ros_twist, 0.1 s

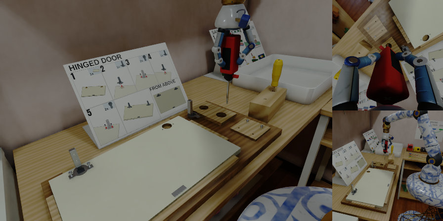R 472 -262 249, 0 -2 -100, 93 36 0, 41, tips 0 -27 145, 23 14 146, -27 15 146. Base. Camera 136 256 416, 69 -54 -48, -65 -76 -9

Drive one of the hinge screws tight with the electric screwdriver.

twist: {linear: {x: 0.071, y: 0.216, z: -0.011}, angular: {x: 0.00, y: 0.00, z: 0.00}}
gripper: {position: 0.027}
thumb: {thumb_x: 0.000, thumb_y: 0.000, thumb_z: 0.000}
index: {index_x: 0.000, index_y: 0.000, index_z: 0.000}
middle: {middle_x: 0.000, middle_y: 0.000, middle_z: 0.000}
cmd_vel: {linear: {x: 0.000, y: 0.000}, angular: {z: 0.00}}
